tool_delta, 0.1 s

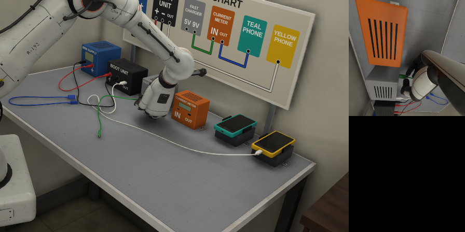R -6 620 1395, -38 31 87, -2 94 -35, 2, tips 24 49 155, 25 84 157, 9 62 105, -14 58 93, -31 56 84. Base. Camera 674, 6 44 90, 99 -14 0

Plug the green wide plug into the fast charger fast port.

R496504486501500501502t500500500i499503501m500500500r500500500l500499501 B500500500
